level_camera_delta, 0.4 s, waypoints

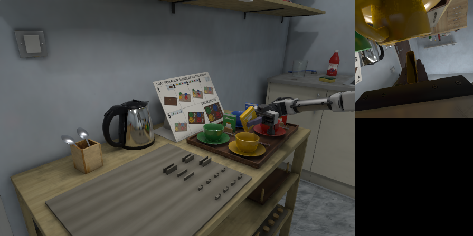R 266 320 829, -83 10 -55, 55 1 -84, 16. Base. Camera 461, 0 34 94, 100 1 0

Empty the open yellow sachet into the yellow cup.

R500506500500500500498 B500500500
